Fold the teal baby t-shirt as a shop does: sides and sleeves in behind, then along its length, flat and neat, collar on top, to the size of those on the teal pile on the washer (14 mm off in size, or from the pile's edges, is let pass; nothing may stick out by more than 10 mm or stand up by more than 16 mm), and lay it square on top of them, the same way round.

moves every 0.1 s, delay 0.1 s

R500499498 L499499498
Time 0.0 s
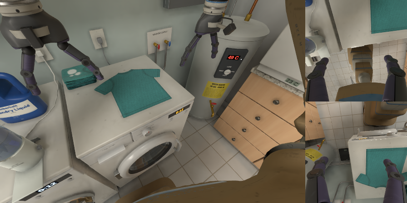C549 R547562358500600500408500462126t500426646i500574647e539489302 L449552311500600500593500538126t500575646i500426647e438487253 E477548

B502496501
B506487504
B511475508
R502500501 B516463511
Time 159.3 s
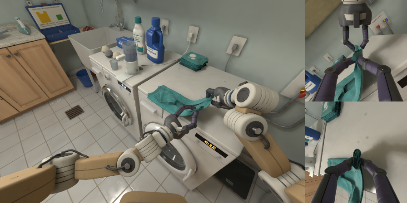C547 R566598347499570571558558444001t500492647i500509648e591598266 L544597328578495562552560439000t500509644i500493645e433602275 E503546

R490487506498498495500 L491491506491498488500
R489487507498498495500 L490491506491498488500
R488487508498498495500 L490491507491498488500
R487487508498498496500 L489491507491498488500
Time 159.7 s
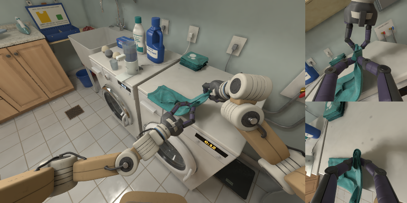C547 R561592350503572569564551443001t500492647i500509648e591591275 L539594331575490565563539433000t500509644i500493645e432604273 E503546

R487488508498498496500 L489490507491498488500
R487488509498498495500 L489490508491498488500
R487489510499498495500 L489490508491498488500
R490491507499498497500 L491492506494499491500
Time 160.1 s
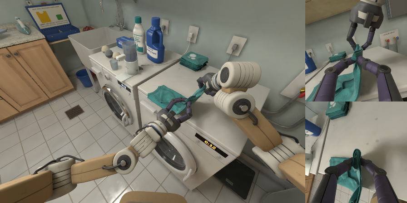C547 R557588354506574567569545443001t500492647i500509648e586586281 L535590335572487568570519431000t500509644i500493645e432605271 E503546

hold
hold
hold
hold
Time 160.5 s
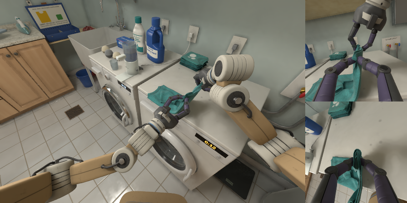C547 R555587356506575566570544444001t500492647i500509648e585585282 L534589336571485569571512431000t500509644i500493645e431605270 E503546

hold
hold
B504505500
B512515500
R498499500500500499500 L498499501499500500500 B523527499
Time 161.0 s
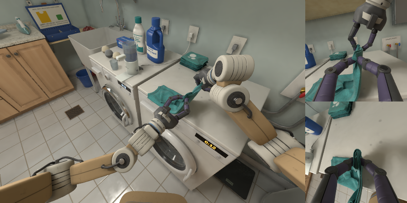C547 R555587356506575566570544444001t500492647i500509648e583585284 L534589337571485569571513431000t500509644i500493645e429605272 E503546

B530536499
R497499501 B533539499
B531537499
B526530500
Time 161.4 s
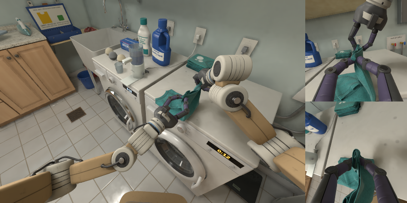C547 R555587356507575566571543444001t500492647i500509648e584585283 L534589337570486570571512431000t500509644i500493645e430605272 E503546

B516519500
hold
hold
hold
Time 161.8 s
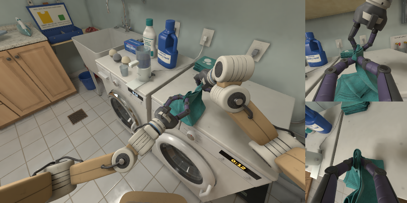C547 R555587355507575566571543444001t500492647i500509648e586585281 L534589336571486569571512430000t500509644i500493645e432605270 E503546

hold
hold
hold
hold
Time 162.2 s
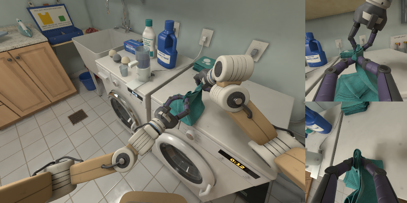C547 R555587356507575566571543444001t500492647i500509648e585585282 L534589336571486569571512430000t500509644i500493645e431605270 E503546

hold
hold
hold
R495503503498499496500 L497501501495499495500
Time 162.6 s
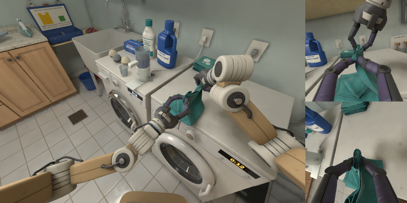C547 R555587356507575566571543444001t500492647i500509648e585585282 L534589336571486569571512430000t500509644i500493645e431605271 E503546

R490508507495498492500 L494504503490499491500
R488510509494498490500 L492506504487499489500
R489509509495498490500 L492506504487498489500
R489509508495498491500 L493506504487498489500
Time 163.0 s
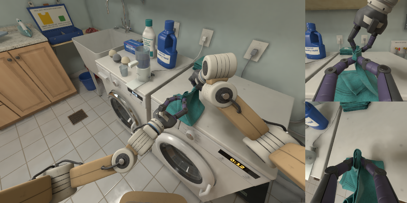C547 R552591359515578561577530443000t500492647i500509648e580582285 L531592338567488573572491432000t500509644i500493645e432607267 E503546

R489509507494498491500 L493507504487498489500
R491508507495497491500 L493507505488498489500
R491509507496495490500 L492508505487498489500
R492509506497494491500 L492508505487498489500
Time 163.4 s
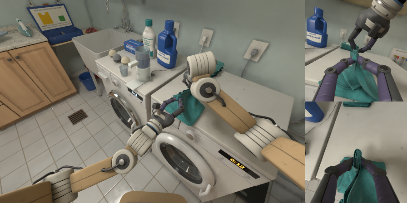C547 R548595362522580555581516444000t500493647i500510648e575579287 L529595341564491576571470436000t500509644i500493645e433608264 E503546

R492509505498494490500 L492509505487498489500e500501497
R493508505498494490500 L493510505487499489500
R493508505498494491500 L493510506487499489500
R493508504498494491500 L492511506487498489500
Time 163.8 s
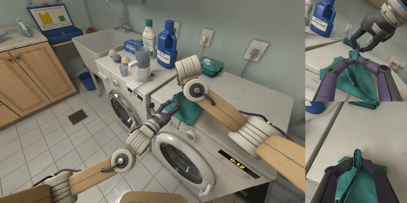C547 R545600365529579554587502451000t500493647i500510648e570578288 L526599343562496578566448446000t500509644i500493645e433609262 E503546

R493508504498494491500 L492511506487498490500
R494508504498494491500 L492511506487498490500
R495507503498494492500 L492511506488498490500
R497503501499496495500 L495507504492499493500
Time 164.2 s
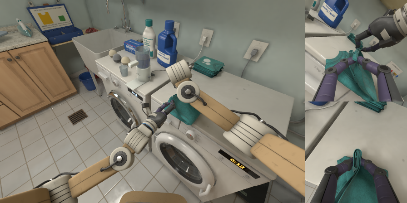C547 R543604368535577554590489458000t500493647i500510648e566577288 L523605346560503580558429459000t500509644i500493645e433610260 E503546

R499500499500498498500
hold
hold
hold
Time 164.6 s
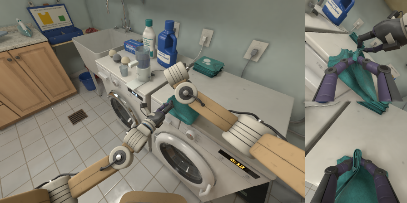C547 R542604368535576555591486461000t500493647i500510648e565577288 L522606347560504580555425463000t500509644i500493645e433610259 E503546

hold
hold
R501499499
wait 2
R500498499
hold
R501494498501502502500 L501495497503500502500
R504488495502504506500 L503489495507501506500
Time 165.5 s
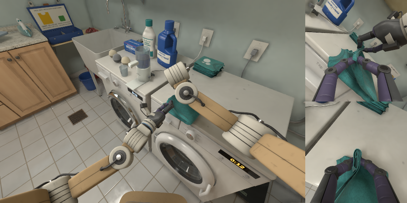C547 R543604368535576554591486460000t500493647i500510648e565577288 L522606347559504580555425463000t500509644i500493645e434610259 E503546

R506483493503506509500 L505484493510502509500
R506482492503507510500 L507482492511502510500
R506482492502508510500 L507482491512502509500
R507482492502508510500 L506482491512502509500e496496510
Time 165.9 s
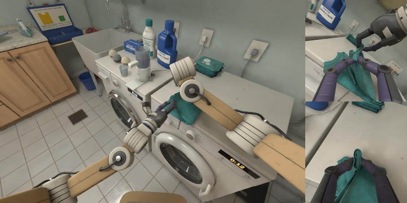C547 R544599366531578555589497454000t500493647i500510648e568577289 L524601345561501579562436453000t500509644i500493645e433609261 E503546

R507483492503507509500 L506483492511503509500e496496511
R507483492503505509500 L506484493510502509500e498496509
R507483492503504508500 L507484492510502509500
R507484492503504507500 L507483491509502509500
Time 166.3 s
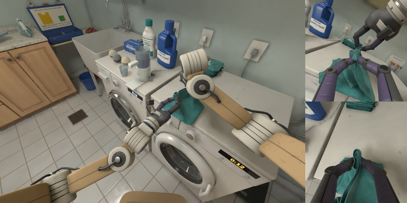C547 R547591363524579556583514445000t500493647i500510648e574576289 L527594342564496577568455441000t500509644i500493645e432608264 E503546

R507484492504503507500 L507483492508501509500
R507484492504502507500 L507484493508501509500
R508484492504502506500 L507484493508501509500
R507485492504502506500 L506485492508501508500
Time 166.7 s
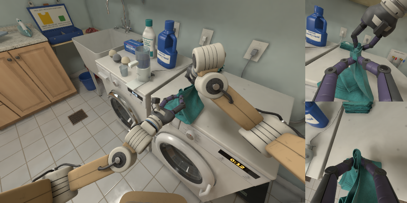C547 R550586360519578559579524444000t500493647i500510648e578577289 L529588339566495575571470436000t500509644i500493645e433607266 E503546

R505488493503502505500 L505488493506501506500
R502493496 L502493497503501503500
L500497499
R500499499
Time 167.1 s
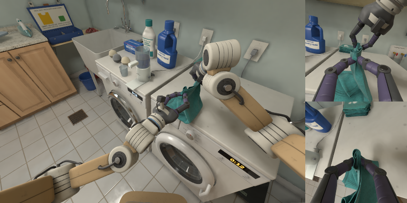C547 R552582358515577562576531443000t500493647i500510648e581576288 L531584337567495574572482433000t500509644i500493645e433606268 E503546

hold
hold
hold
R493504504498499497500 L496502502497499497500
R487510510497498494500 L492505506493499494500
